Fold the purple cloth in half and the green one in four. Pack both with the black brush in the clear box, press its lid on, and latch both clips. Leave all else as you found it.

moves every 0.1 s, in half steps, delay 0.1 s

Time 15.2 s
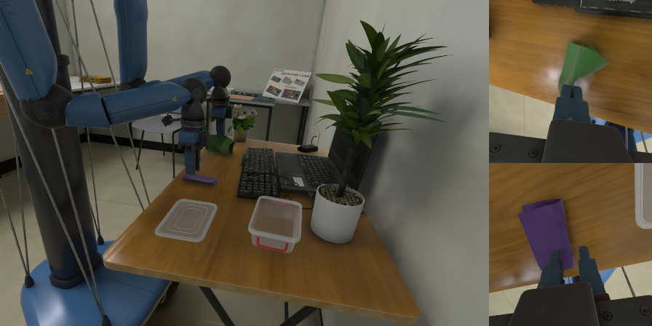C522 R468582424500600500479500402023e397533388 L483575492504597526484526405002e403534488

L493534458
L493536460
L493536462
L493534462498500500518
L494530466
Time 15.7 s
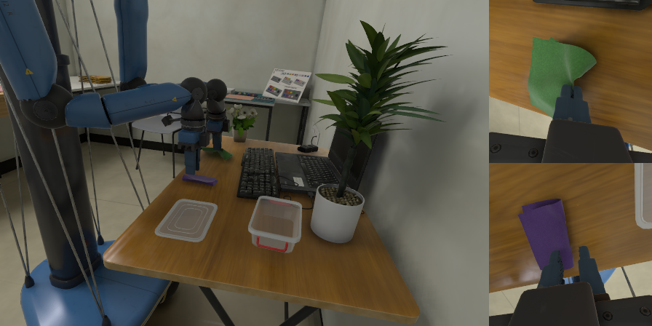C522 R468582424500600500479500402023e397533388 L481585480504597526484526405002e403534490

L497526473
L499514484
L499504496500500500500
hold
hold
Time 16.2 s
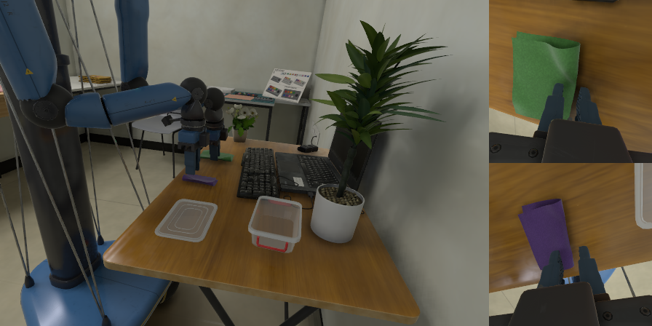C522 R468582424500600500479500402023e397533388 L480590476504597526484526405020e403534490

L500498500
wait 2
L500500500
hold
L500496500500500500516
L499478496500504500500
L497462491500510502500
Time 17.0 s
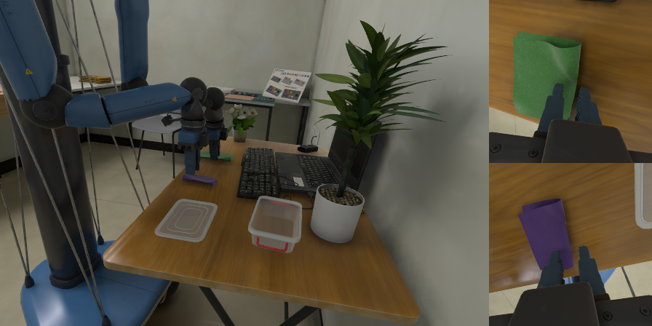C522 R468582424500600500479500402023e397533388 L481587475505597525482526405020e403534490

L499468496497520506500
L502484502496530509500
L501492506496534509500
L503496509494534509500
L502498511495534507500
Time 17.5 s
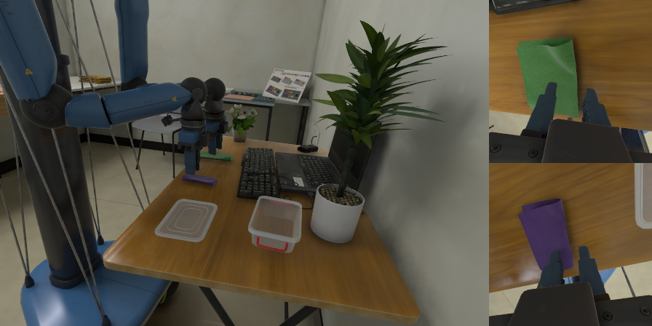C522 R468582424500600500479500402023e397533388 L481583476503598521456520412036e403534490

L502496511497534508500
L500496510497534508500
L502498511495534507500
L502500511495534507500
L502498511495534505500
